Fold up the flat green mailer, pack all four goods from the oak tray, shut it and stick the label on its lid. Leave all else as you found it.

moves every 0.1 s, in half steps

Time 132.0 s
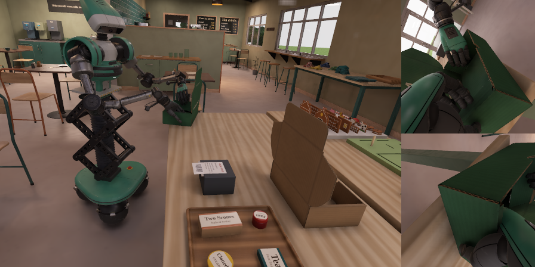C523 R476619580569566469508535593003t517543623i520563625m504560624r488556620l472561609e367590546 L477609645534592481514516598031t516477624i521430625m504432625r488435622l473433609e400588722

L508532487536502484500
L506532489528500485500t500490499
L507530493520500487500t500488498m500501500
L507524495513500492500i500502500
Lt501490498i500501500
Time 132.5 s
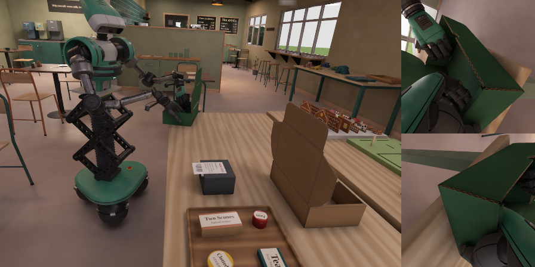C523 R476619580569566469508535593003t517543623i520563625m504560624r488556620l472561609e367590546 L479614644544590499514495599030t514477624i520432625m504433625r488435622l473433609e403586721

Lt501493499i500500501m500499500
Lt500494499i501499500
Lt500496499i501499500m500498500
L504512497500500500500t501486497i500503499m500501499
L506520499t502479495i500507499m500503499
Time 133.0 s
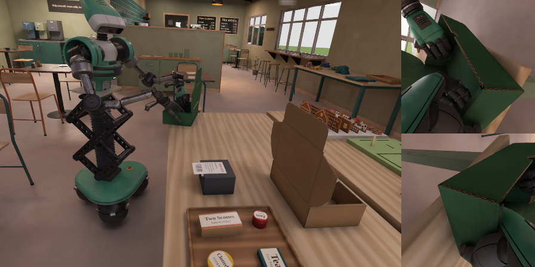C523 R476619580569566469508535593003t517543623i520563625m504560624r488556620l472561609e367590546 L479615644544590499514494599031t514477624i521431625m504432625r488435622l473433609e403586721

L506526499502500500500t502478495i500508499m500504499
L508528497t502478494i500507499
L505524495t503479494i500505499m500503500r500501500l500501500
L503518495t503478494i500505499
L504516497t503477493m500502499
Li499506498
